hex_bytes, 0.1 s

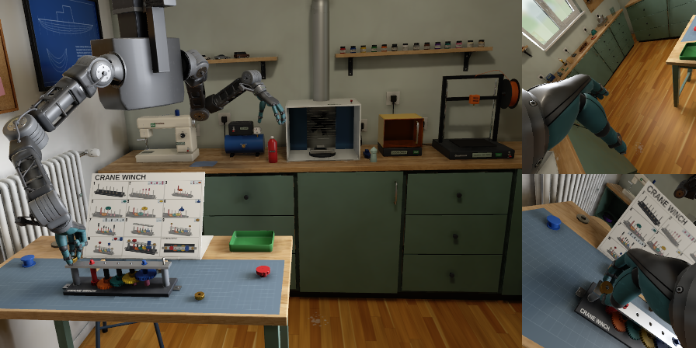R -586 558 1130, -1 100 -1, 1 1 100, 23, tips 15 27 124, 24 65 125, 6 65 125, -10 40 66. L 27 306 1926, 0 100 0, -81 0 59, 96, tips 15 12 123, 21 -106 124, 4 -106 125, -13 -107 122. Base. Camera 660, -1 28 96, 100 5 0

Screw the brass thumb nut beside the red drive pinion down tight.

8008008008047FAA98F0B81087E7CE7F67CD7E97FA7AE7E18008007E5800800800800800800000800800800800800800800800800800800800800800800
